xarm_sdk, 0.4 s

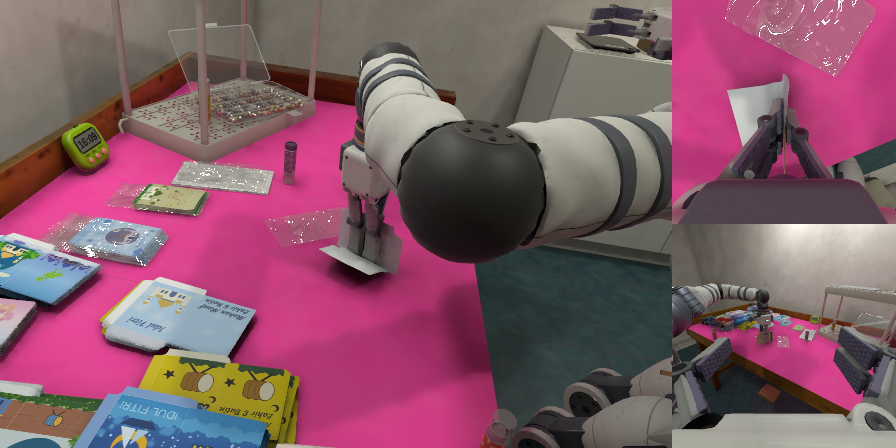R 312 -113 292, 24 97 -7, 97 -24 3, 120. L 327 355 33, 1 -6 -100, 25 -97 6, 1. Camera -70 759 413, 64 -55 -53, -60 -79 11
right.set_servo_cartesian([312.4, -113.1, 291.8, 155.0, -85.6, 101.0])
right.set_gripper_position(850)
left.set_servo_cartesian([327.1, 355.5, 33.0, 176.6, 0.0, 14.8])
left.set_gripper_position(10)

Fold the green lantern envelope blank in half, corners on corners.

right.set_servo_cartesian([312.4, -113.3, 291.8, 154.9, -85.6, 101.1])
left.set_servo_cartesian([329.0, 348.1, 30.4, 186.9, -0.1, 14.8])
left.set_gripper_position(3)
